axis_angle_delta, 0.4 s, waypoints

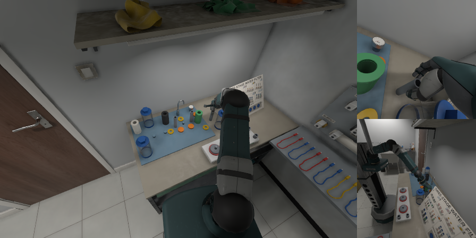R 727 -238 103, 0 0 -100, 94 -35 0, 39, tips 15 20 124, 24 74 126, 7 74 125. Base. Head -10 49. Camera 17 159 893, 65 -11 -75, -17 -98 0

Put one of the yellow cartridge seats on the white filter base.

position: 0.0 0.0 0.5; rotation: 0.77 -0.28 0.57 0.2; gripper: 3.9; thumb: 0.0 0.0 0.0; index: 0.0 0.0 0.0; middle: 0.0 0.0 0.0
base: 0.0 0.0 0.0
